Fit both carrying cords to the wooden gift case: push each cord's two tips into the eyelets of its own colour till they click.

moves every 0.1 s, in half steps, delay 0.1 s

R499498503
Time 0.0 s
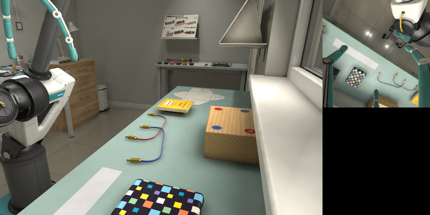C518 R431513365500600500527500596175t500404700i583548700m417548700e350474342

R496498502
R493498499 B501502500
R488498495 B503505500
R485498492 B505507500
R483496489 B506509500
R478496484 B507511500
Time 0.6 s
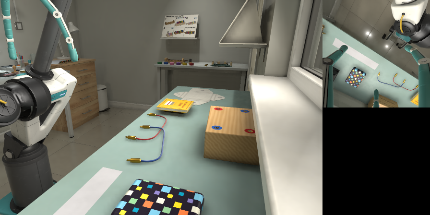C518 R431513365500600500527500596175t500404700i583548700m417548700e351475343

R474496480 B508512500
R471498479 B508513500
R470498477 B508513500
R467498476 B508513500
R470498477 B509513500
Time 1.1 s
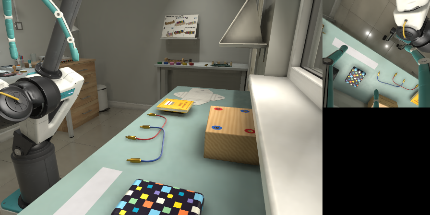C518 R431512366500600500527500596175t500404700i583548700m417548700e353479345

R470498477 B508512500
R475498482 B507511500
R476496483 B506509500
R482498487 B505507500
R486498491e493510495 B503505500
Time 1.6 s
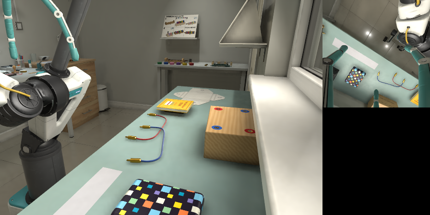C518 R431512366500600500527500596175t500404700i583548700m417548700e354483347

R490498494e495504498
hold
hold
hold
hold
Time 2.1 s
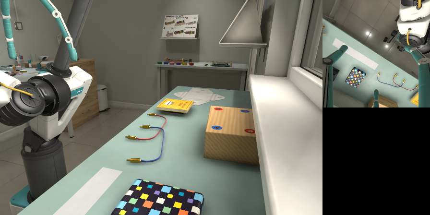C518 R431513365500600500527500596175t500404700i583548700m417548700e354483348

hold
R510506506500482500500t500505500i495497500m505497500
R522516511500460500500t500511500i491495500m509495500
R538528516500434500500t500512500i490494500m510494500
R549536520500418500500t500511500i491495500m509495500
R555542523500408500500t500511500i490495500m510495500
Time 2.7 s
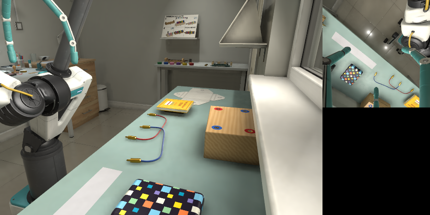C518 R435516366500600500504500600154t500417700i572542700m428542700e359484343

R557544522500402500500t500511500i491495500m509495500
R557546522500402500500t500511500i491494500m509494500
R555546523502402499500t500511500i491494500m509494500
R557546522502402499500t500511500i490495500m510495500
R555546523502402499500t500511500i490495500m510495500
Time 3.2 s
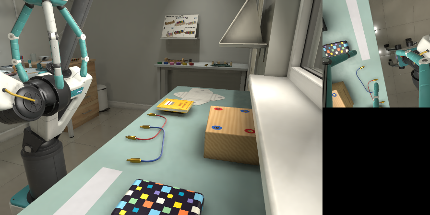C518 R445524370499600500445500584122t500434700i559534700m441534700e370485336

R554546521500400500500t500511500i490495500m510495500
R554546521500400500500t500511500i490494500m510494500
R554546521503400501500t500512500i490494500m510494500e569518473
R554548521503402501500t500512500i490494500m510494500e569520473
R551550521503402501500t500512500i490494500m510494500
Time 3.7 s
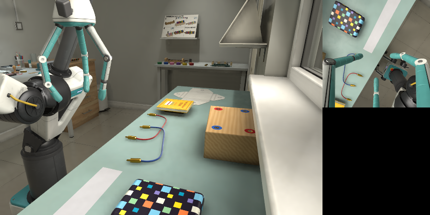C518 R458535374498600500402498521081t500455700i541524700m459524700e387487330

R551550521502402499500t500512500i490494500m510494500
R550552521502402499500t500505500i489494500m511494500
R551552521502402499500t500506500i495497500m505497500
R549554520503402501500i496497500m504497500
R548554518503400501500t500507498i495497498m505497498
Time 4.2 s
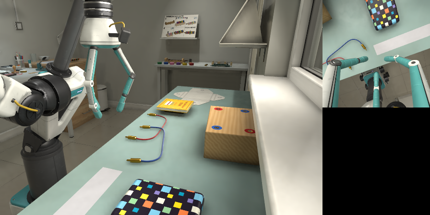C518 R469546377498600499412498453050t500469700i527516700m473516700e399490328

R546556519503400501500t500501500i498499500m502499500e564530485
R545558517502400499500
R541560517504402498500
R538562516504406500500
R532564515503422501500
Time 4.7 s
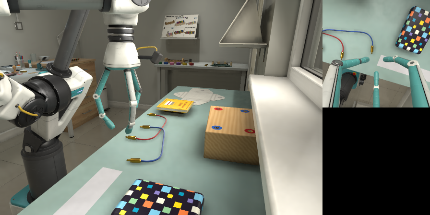C518 R478557380497600499457498410045t500471700i525515700m475515700e409493326

R529566512502444499500
R521562509500468500500
R511552508
R505534504
hold
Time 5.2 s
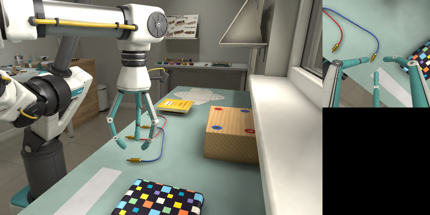C518 R484571382497600499494499400046t500471700i525515700m475515700e417497325

R498504501501500497500
hold
hold
hold
hold
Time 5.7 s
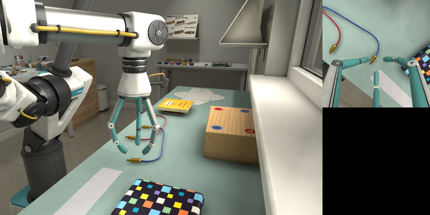C518 R484573382498600500494499400046t500471700i525515700m475515700e417498325

hold
R498494505
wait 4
Rt500505500i496497501m504497501
hold
Ri495497501m505497501
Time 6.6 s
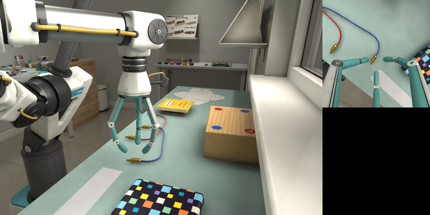C518 R484573382498600500494499400043t500472700i524514700m476514700e417498325

Ri494497500m506497500
Ri493497499m507496499
Ri493496499m507496499
Ri493496499m507496499
hold
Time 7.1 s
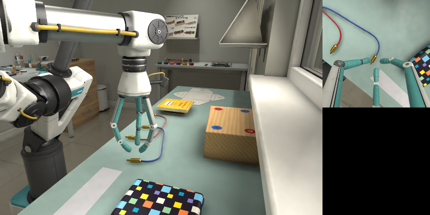C518 R484573382498600500494499400024t500476700i513508700m487508700e417498325

hold
hold
R499512503
R496524502
R496536502
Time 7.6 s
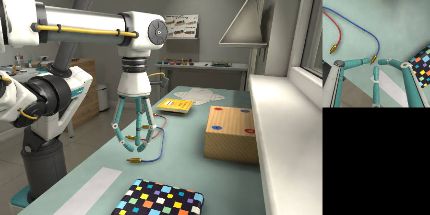C518 R484574382498600500494499400019t500476700i510506700m490506700e417498325

R496536502e511522490
R497536504
R499536503
R499534503
R498528501
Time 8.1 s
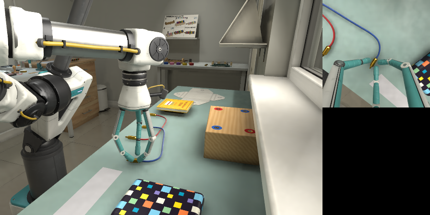C518 R484582382497600500494499400019t500476700i510506700m490506700e419501323

R499518503
hold
Rt500499500
R498506501t500498500i500498501m501499500
Rt500497500
Rt500496500i500497501
Rt500504500i496498500m504498500
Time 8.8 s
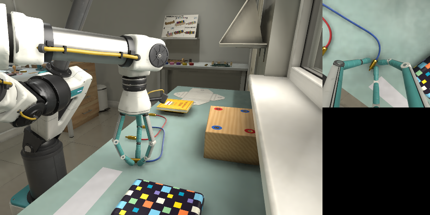C518 R484584382498600500494499400019t500474699i509505699m490505699e419502323

Rt500504500m504498500
R497504504i496498500m504498500
Rt500504500i497498500m504498500
R498502501
R498500501t500504500i497498500m504498500
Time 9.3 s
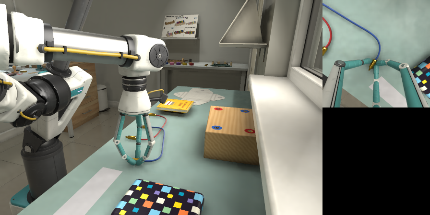C518 R484584382498600500494500400009t500479699i505503699m494503699e419502323

Rt500501500i499499500m502499500
R499500503t500505498i494497497m507496497
R499498503t500506498i492496496m509496496
R499496503t500507498i491496496
R497490504t500506499i492496497m509496497
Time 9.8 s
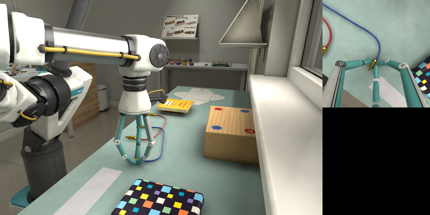C518 R484584382498600500494499400007t500481699i505502699m496502699e419502323

R497484504
R497474504
R499466503
R499458503
R499454503
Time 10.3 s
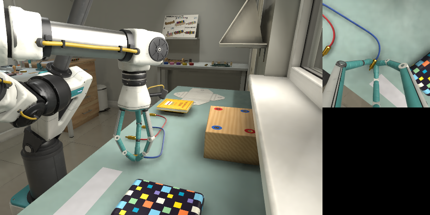C518 R483580382498600500494500400007t500482699i505502699m496502699e418500323

R499454503
R498460501
R498470501
hold
R499490503
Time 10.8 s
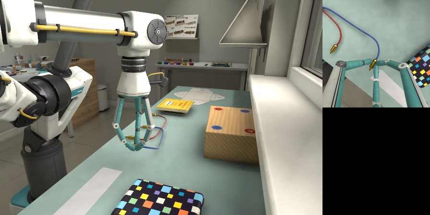C518 R483572382498600500494500400007t500482699i505502699m496502699e417498325

hold
hold
hold
R498488501503496496500t500507498i490494496m510494496
R500476500507490492500t500512496i484491493m516491492
R500468500515482485500t500514495i482490491m518490491
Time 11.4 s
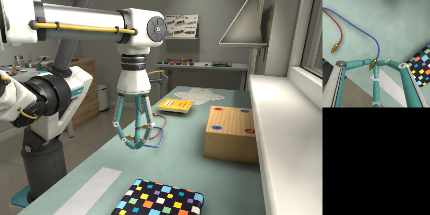C518 R484570382499600501496501400006t500482699i504502699m496502699e416498324

R503468501520476478500i481490491m519490491
R504470500525472474500e449566454
R509470500524470469500
R511472499522470468500
R512474501521470467500
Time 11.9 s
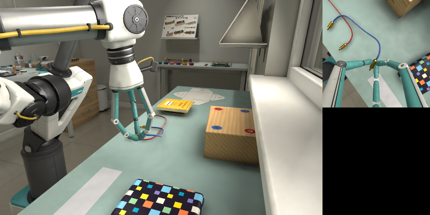C518 R486565383514598516514514402005t500483698i504502699m496502699e407506318

R513476502519470467500
R515476503518470466500
R517478502518470466500
R517480502517472464500
R517482502516474462500
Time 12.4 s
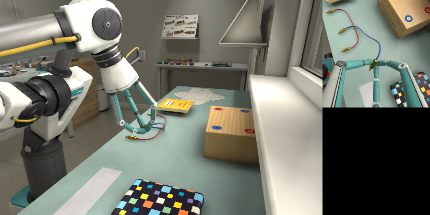C518 R490560384531589533539520410005t500483698i504502699m496502699e398519312

R518482504515474460500
R518484504514474459500
R521484505514476459500
R521486505512478458500
R521486505511478456500
